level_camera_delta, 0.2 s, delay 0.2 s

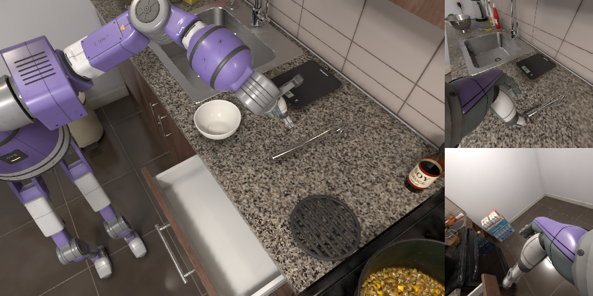R -425 534 94, 82 57 -1, -20 27 -94, 96, tips 15 -12 123, 21 106 124, 4 106 125, -13 107 122. L 141 638 552, 52 85 -7, 24 -22 -95, 52, tips 15 -14 124, 21 -80 125, 4 -81 125, -12 -81 122. Camera 1719, -4 81 58, 100 4 0

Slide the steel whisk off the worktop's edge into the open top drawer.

R500500500 L542564513503481507501t499501500i500500500m500500500r500500500
